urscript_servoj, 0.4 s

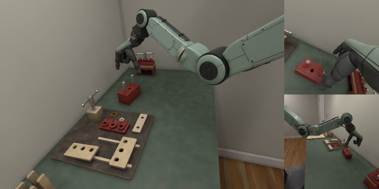R joints 32 44 73 11 -81 -17, 739 -344 977, 0 0 -100, 97 -23 0, 82, tips 20 -13 148, 20 124 149, 8 53 89, -13 49 79. Torso joints 639. Base. Camera 398 342 1302, 31 -78 -54, -94 -32 -9
servoj([0.5581, 0.7671, 1.2703, 0.1939, -1.4224, -0.2963])
rq_move(73)
set_thumb([0.020, -0.013, 0.148])
set_index([0.020, 0.124, 0.149])
set_middle([0.008, 0.053, 0.089])
set_ring([-0.013, 0.049, 0.079])
set_torso([0.639])
set_base([0.000, 0.000, 0.0000])

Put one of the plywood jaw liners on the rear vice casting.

servoj([0.5358, 0.7213, 1.3571, 0.1898, -1.4614, -0.2842])
rq_move(95)
set_thumb([0.020, -0.005, 0.148])
set_index([0.020, 0.115, 0.150])
